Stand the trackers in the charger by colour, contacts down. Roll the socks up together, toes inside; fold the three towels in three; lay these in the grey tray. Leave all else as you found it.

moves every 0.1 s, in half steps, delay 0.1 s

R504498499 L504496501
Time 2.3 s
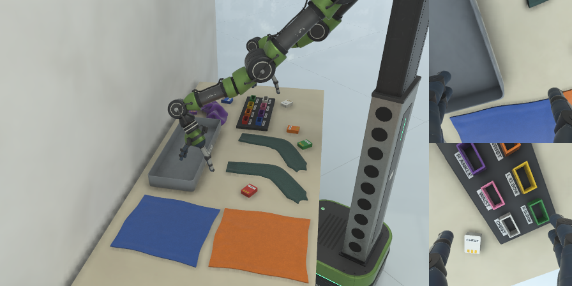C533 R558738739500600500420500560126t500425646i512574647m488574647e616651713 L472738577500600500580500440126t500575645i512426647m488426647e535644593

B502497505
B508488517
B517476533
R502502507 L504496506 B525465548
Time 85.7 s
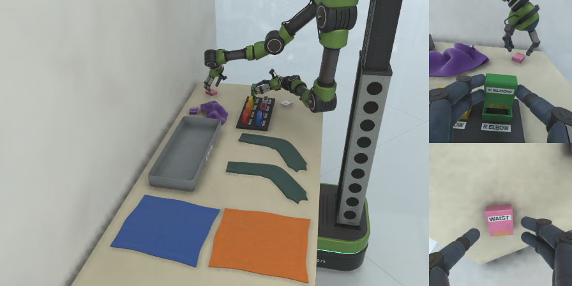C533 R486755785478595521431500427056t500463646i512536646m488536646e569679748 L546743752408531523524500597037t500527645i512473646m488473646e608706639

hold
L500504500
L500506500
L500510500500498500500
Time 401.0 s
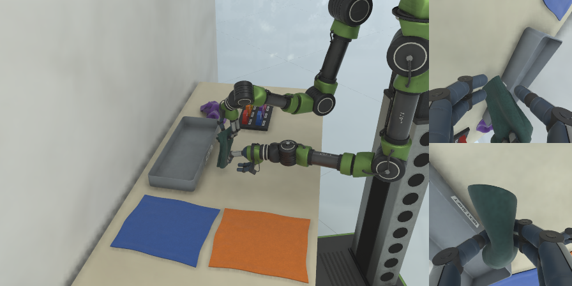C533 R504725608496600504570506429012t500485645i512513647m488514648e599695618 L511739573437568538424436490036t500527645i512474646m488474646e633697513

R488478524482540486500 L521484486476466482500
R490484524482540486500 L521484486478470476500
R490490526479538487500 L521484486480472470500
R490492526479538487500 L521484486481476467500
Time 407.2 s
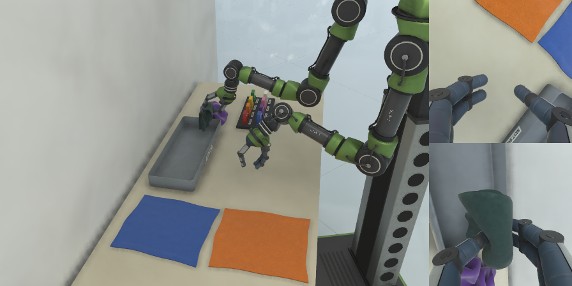C533 R482727668425565514436424512012t500485646i512513647m488514647e593693633 L524731562476597494406476477036t500527645i512474646m488474646e623697520

R487550487500504506500
R477560493502504507500
R462558500501504509500
R449552507501502509500
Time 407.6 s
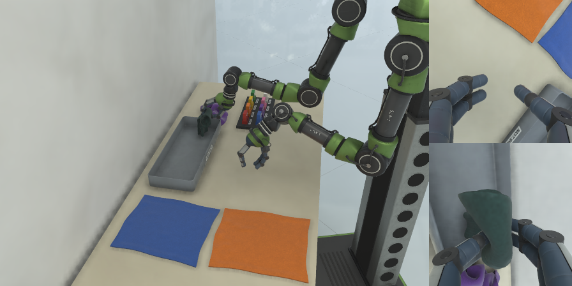C533 R480735667424563515438422512012t500485646i512513647m488514647e593693633 L524731562476597494406476477036t500527645i512474646m488474646e623697520

R442546511501502509500
R439546512502504507500
R441546513502504507500
R446546512502504507500
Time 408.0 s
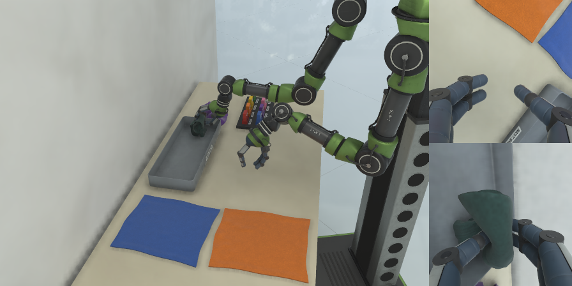C533 R470743668421559517442419512012t500485645i512513647m488514647e586691634 L524731562476597494406476477036t500527645i512474646m488474646e623697520

R452544512
R457542509501502504500
R464536507501502504500
R471532505
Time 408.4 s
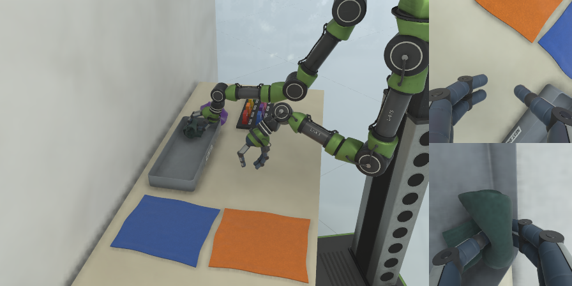C533 R461751671420556519445417513012t500485645i512513647m488514647e577686637 L524731562476597494406476477036t500527645i512474646m488474646e623697520

R478526503
R484520503499500502500
R491514501
R496508501
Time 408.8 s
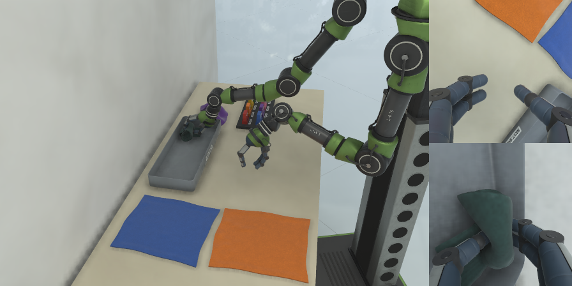C533 R457757672419555519446416513012t500485645i512513647m488514647e571683639 L524731562476597494406476477036t500527645i512474646m488474646e623697519

R498504499
hold
hold
hold
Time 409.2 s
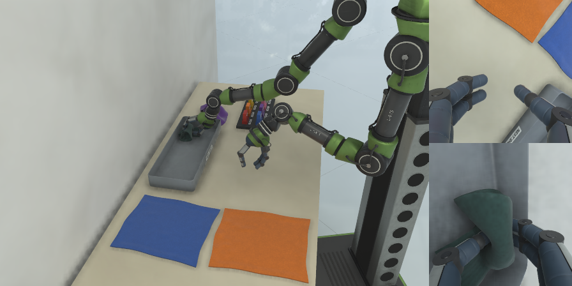C533 R456758672419555519447416513012t500485645i512513647m488514647e569681640 L524731562476597494406476477036t500527645i512474646m488474646e623697519

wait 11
Rt500511496
Rt500507497i500495497m500494497
Rt500499499i500503499m500502499
Rt500492500i500508500m500508499
Rt500492500i500508500m500508499
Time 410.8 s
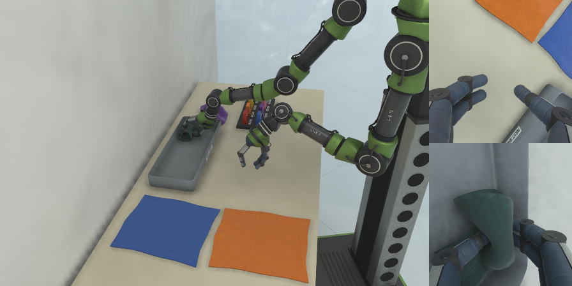C533 R456758672419555519447416513016t500483645i512516647m488516647e569681640 L524731562476597494406476477036t500527645i512474646m488474646e623697519

Rt500493500i500507500m500507500
R503498499502500501500i500504500m500504500
Ri500501500m500501500
Rt500497501
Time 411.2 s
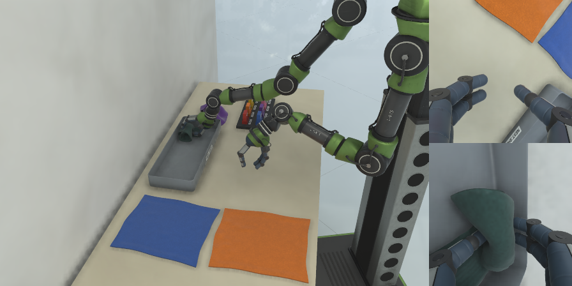C533 R456758672418555519447416513030t500477645i512524647m488524647e569681640 L524731562476597494406476477036t500527645i512474646m488474646e623697519

hold
R503498499
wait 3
R505498497499500497500
R507498498498500493500
R511498497496500486500t500497501
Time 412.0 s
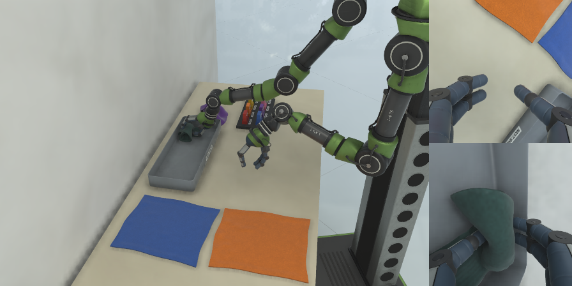C533 R456758672419555519446417513031t500476645i512524647m488524647e569681639 L524731562476597494406476477036t500527645i512474646m488474646e623697520

R514498496494500479500
R518498495494500473500
R521496494493500468500t500497500
R523496493492500466500
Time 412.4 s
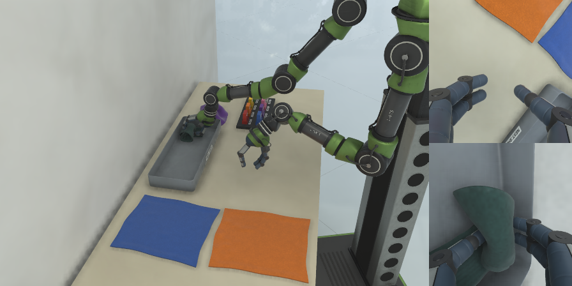C533 R458758672426565517437424515031t500476646i512524647m488524647e567680640 L524731562476597494406476477036t500527645i512474646m488474646e623697520

R525496493492500466500
R528496492490500465500
R528496492492500466500t500499500
R530494491493500464500
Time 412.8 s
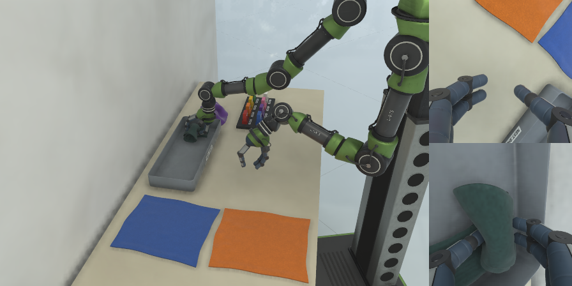C533 R462758671440579514423438518032t500474645i512524647m488524647e561675642 L524731562476597494406476477036t500527645i512474646m488474646e623697519

R532494491492500466500i500499500
R530494491493500468500t500504499i500496499m500497499
R528494492493500475500t500508498i500493498m500494498
R523494495495500482500t500510497i500492498m500493498
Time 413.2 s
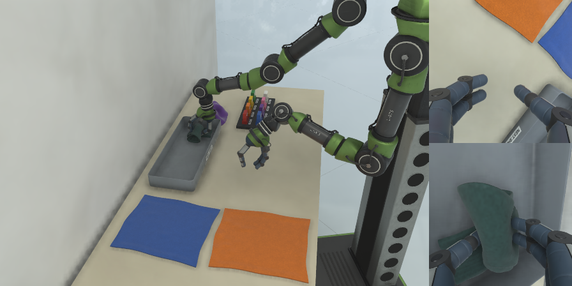C533 R467758669455589510413454521029t500476645i512522646m488522646e555669644 L524731562476597494406476477036t500527645i512474646m488474646e623697519

R518494495497500489500t500507498i500495499
Rt500502500i500498500m500497500
Rt500499501m500499501
Ri500500501m500500501
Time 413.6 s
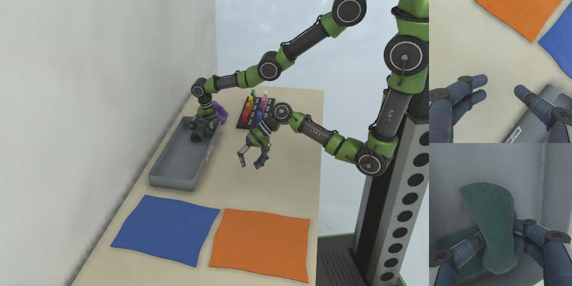C533 R470758669461592509411460521019t500482644i512518646m488518645e552666644 L524731562476597494406476477036t500527645i512474646m488474646e623697519

Rt500499501
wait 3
Rt500503499i500497499m500497499
Rt500507498i500494498m500494499
Rt500510497i500492497m500492498
hold
Rt500507498i500493498m500493498
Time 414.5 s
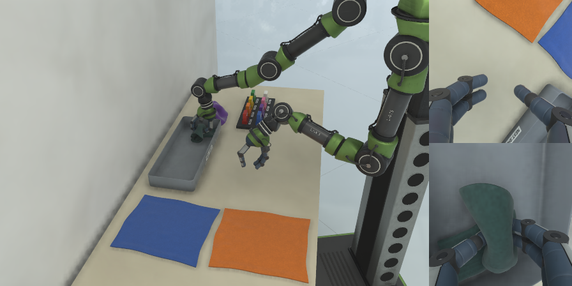C533 R470758669462592509411461521016t500483644i512516646m488516646e552666644 L524731562476597494406476477036t500527645i512474646m488474646e623697519

Rt500507498
hold
Ri500493498m500493498
hold
Rt500507498
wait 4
Ri500492498
hold
hold
Rt500508497
Rm500492497
hold
hold
R501496498501500504500m500492498
R496496499503500509500
R492498499505500518500
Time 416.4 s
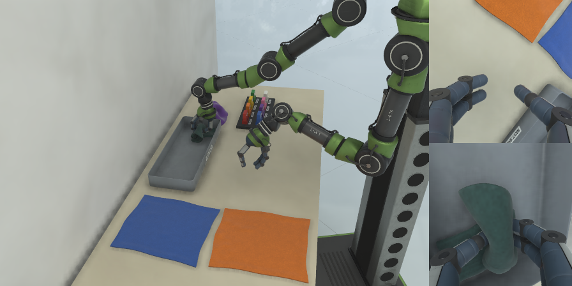C533 R469758669461592509411460521013t500485644i512515646m488515646e552666644 L524731562476597494406476477036t500527645i512474646m488474646e623697519

R487498502507500525500i500492497
R482498503508500534500
R480496504509500537500
R478498503511500539500
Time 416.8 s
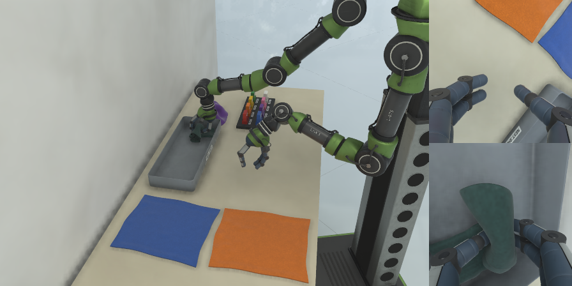C533 R467758669450586512416449520013t500485644i512515647m488515647e558673642 L524731562476597494406476477036t500527645i512474646m488474646e623697519

R475498505510500541500
R475498505510500541500
R475500505510500541500
R477500505510500541500
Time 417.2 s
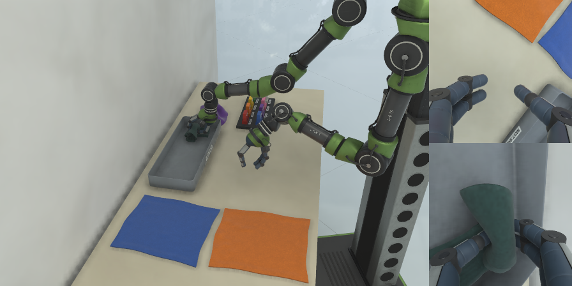C533 R462758670433572516430431517013t500485644i512515647m488515647e566680640 L524731562476597494406476477036t500527645i512474646m488474646e623697519

R479502506510500541500
R480500504509500538500
R484502503509500532500
R487500502507500525500
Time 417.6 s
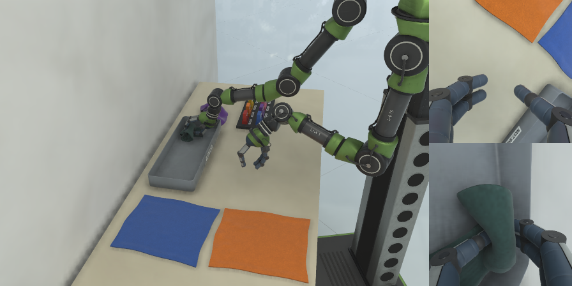C533 R458758672419555519447416513013t500486643i512515647m488516647e572683639 L524731562476597494406476477036t500527645i512474646m488474646e623697519

R494500500505500518500
R498500499
hold
hold
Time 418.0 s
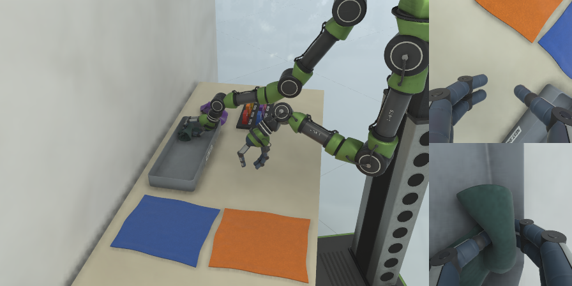C533 R456758672413544521457410510012t500486643i512515647m488516647e573684638 L525731562476597494406476477036t500527645i512474646m488474646e623697520

hold
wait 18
R503498499500500500500
hold
hold
